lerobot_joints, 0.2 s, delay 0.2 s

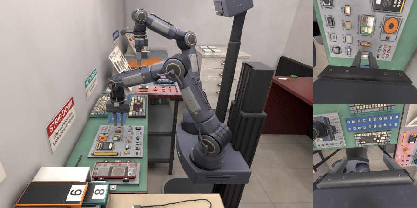R joints -12 11 16 63 -23 114 20, 395 -207 324, 0 0 -100, 0 -100 0, 110. L joints -43 45 -23 78 -2 68 116, 494 -3 46, 0 0 -100, 100 -1 0, 21. Torso joints 373. Base. Camera 355 907 604, -5 -90 -44, -100 4 3
{"right_j1.pos": -12.0, "right_j2.pos": 11.4, "right_j3.pos": 15.9, "right_j4.pos": 62.5, "right_j5.pos": -22.9, "right_j6.pos": 114.4, "right_j7.pos": 19.8, "right_grip.pos": 100, "left_j1.pos": -43.4, "left_j2.pos": 45.1, "left_j3.pos": -22.6, "left_j4.pos": 77.7, "left_j5.pos": -2.3, "left_j6.pos": 68.5, "left_j7.pos": 116.4, "left_grip.pos": 19, "t1.pos": 372.5, "forward.pos": 0.0, "left.pos": 0.0, "turn_left.pos": 0.0}

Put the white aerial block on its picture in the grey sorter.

{"right_j1.pos": -12.0, "right_j2.pos": 11.4, "right_j3.pos": 15.9, "right_j4.pos": 62.5, "right_j5.pos": -22.9, "right_j6.pos": 114.4, "right_j7.pos": 19.8, "right_grip.pos": 100, "left_j1.pos": -43.1, "left_j2.pos": 46.5, "left_j3.pos": -22.4, "left_j4.pos": 78.2, "left_j5.pos": -1.9, "left_j6.pos": 66.5, "left_j7.pos": 116.6, "left_grip.pos": 15, "t1.pos": 372.6, "forward.pos": -0.1, "left.pos": 0.0, "turn_left.pos": 0.0}
